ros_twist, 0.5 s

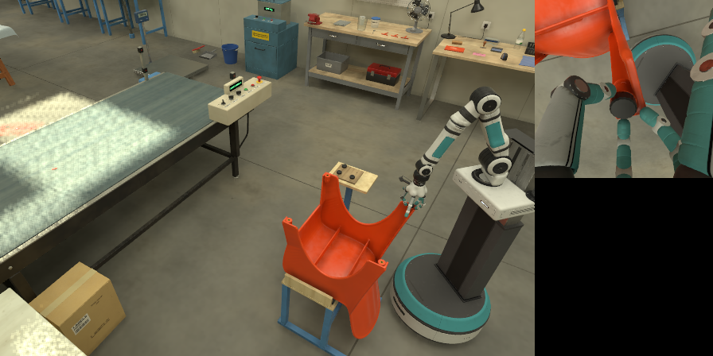R 370 -102 488, 0 0 -100, -88 48 0, 42, tips 0 -29 147, 113 -37 129, 17 24 146, -17 23 147, -113 -36 129. Base. Camera 1503 1125 1840, -20 -76 -62, -97 25 0

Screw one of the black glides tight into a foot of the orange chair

twist: {linear: {x: 0.001, y: -0.001, z: 0.000}, angular: {x: 0.01, y: 0.01, z: 0.01}}
gripper: {position: 0.034}
thumb: {thumb_x: 0.000, thumb_y: 0.009, thumb_z: 0.000}
index: {index_x: 0.000, index_y: 0.000, index_z: 0.000}
middle: {middle_x: -0.005, middle_y: -0.007, middle_z: 0.000}
ring: {ring_x: 0.005, ring_y: -0.007, ring_z: -0.001}
little: {little_x: 0.000, little_y: 0.000, little_z: 0.000}
cmd_vel: {linear: {x: 0.000, y: 0.000}, angular: {z: 0.000}}
